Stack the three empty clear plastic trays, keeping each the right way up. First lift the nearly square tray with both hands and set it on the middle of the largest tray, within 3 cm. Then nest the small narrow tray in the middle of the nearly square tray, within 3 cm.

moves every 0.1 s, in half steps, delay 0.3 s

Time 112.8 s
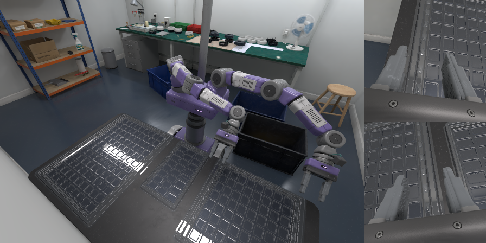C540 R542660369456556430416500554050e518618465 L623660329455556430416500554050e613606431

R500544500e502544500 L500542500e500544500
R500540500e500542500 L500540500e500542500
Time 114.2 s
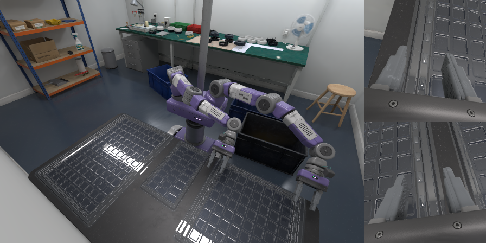C540 R541676367456556430416500554050e520635466 L623676327455556431416499554050e612626430

R500524498 L502524498
R502512500 L502512500
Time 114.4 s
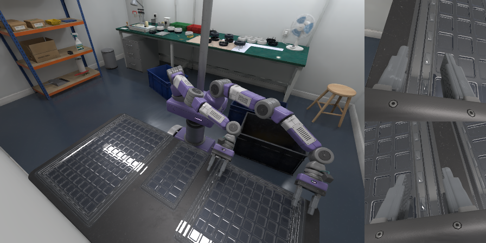C540 R541681366456556430416500554047e522639466 L623681326455556431416499554047e611630429

hold
hold
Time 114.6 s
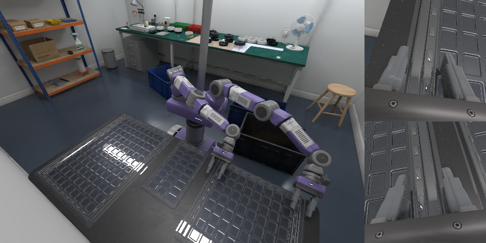C540 R541683366455556431416500554047e524641467 L623683325455556430416499554047e611632428

hold
R500500500500500500497 L500500498500500500497
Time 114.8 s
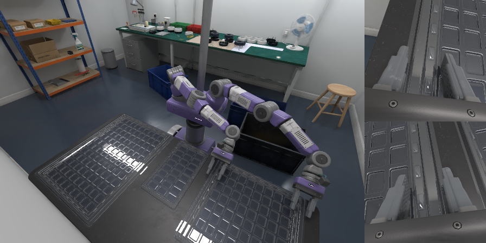C540 R541684366455556431416500554047e525642468 L623684325456556430415499553047e611633428

R500500500500500500496
hold
hold
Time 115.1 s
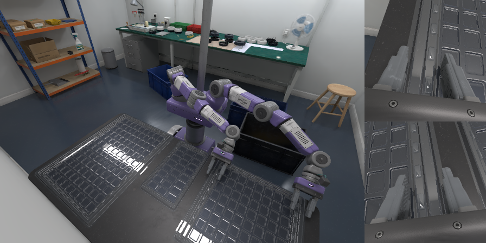C540 R541684366455556431416500554047e525642468 L623684325456556430415499553047e611633428

R500500500500500500497 L500500502500500500497
hold
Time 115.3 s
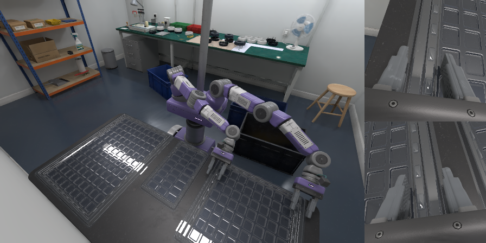C540 R541684366455556431416500554043e525642468 L623684325456556430415499553044e611634428

R500500500500500500497 L500500500500500500497
hold
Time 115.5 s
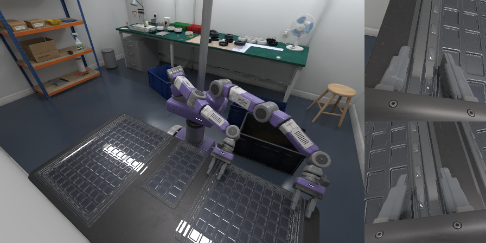C540 R541684366455556431416500554040e525642468 L623684325456556430416499553041e611633428

R500500500500500500497 L500500500500500500497
L500500500
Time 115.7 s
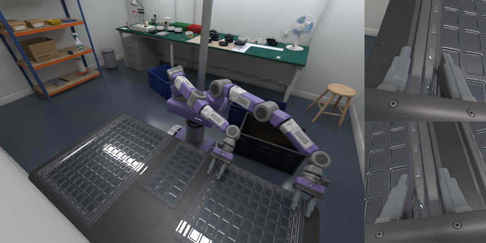C540 R541684366455556431416500554037e525642468 L623684325456556430415499553038e611633428

L500500500500500500497
hold
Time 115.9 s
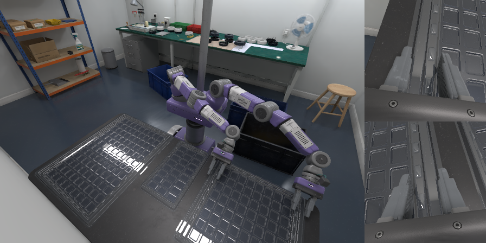C540 R541684366455556431416500554036e525642468 L623684325456556430415499553036e611633428

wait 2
R504500512 L503500510
R507500523 L507500523
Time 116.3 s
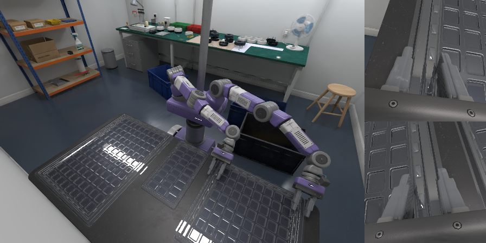C540 R541684366455556431416500554036e525642468 L623684325456556430415499553036e611633428

R511500537 L511500537
R514500547 L514500547500500500496
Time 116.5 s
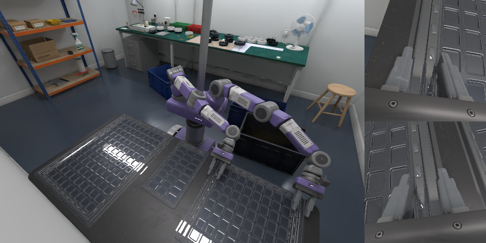C540 R541684367455556431416500554036e523641467 L623684326456556430415500553036e612632429

R515500552 L515500552500500500508
R513500551 L515500552
